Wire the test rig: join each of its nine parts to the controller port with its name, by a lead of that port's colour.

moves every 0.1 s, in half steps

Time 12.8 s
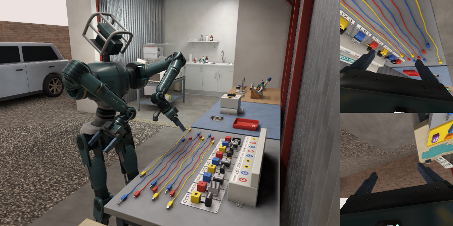C515 R420610495446556437575500434110e403527502 L516614576560579513470507595110e512523621

L483498577521442484500
L479492566521450484500
L477490555518458483500
L481488544517466484500
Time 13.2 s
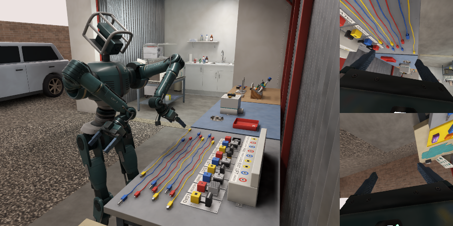C515 R420610495446556437575500434110e404527502 L512613591558567547437500578110e509526615

L481486537516474487500
L484488529512480489500
L488490520509486491500
L493494513506490494500
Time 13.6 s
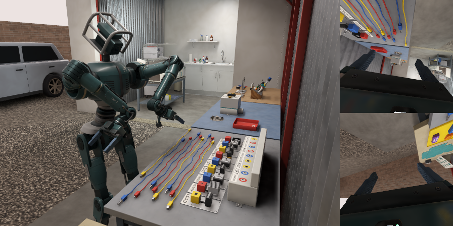C515 R420610495446556437575500434110e404527502 L509610597555557561426500567110e508527612

hold
hold
L500500500500500500500
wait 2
B503500502
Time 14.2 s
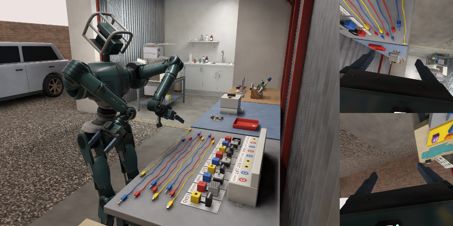C515 R420610495446556437575500434110e404527502 L509610598554556563424500565110e508528612

B511499506
B523497513
B536496521
R503502496 B547495527
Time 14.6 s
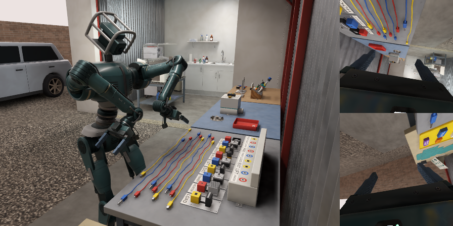C515 R434609488449556435578500438110e414527496 L517609595551556565421500562110e514528609

B555495532
B561495535
B564495537
B566494538
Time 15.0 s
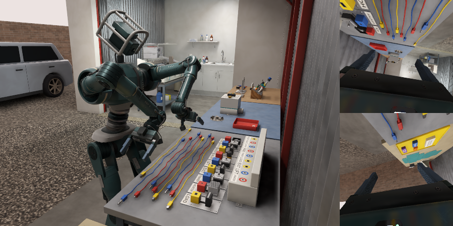C515 R466610474456556430584500446110e444527480 L538610589544556570415500553110e532528603

L500500500 B565494538
B561495536
B553495531
B544496526
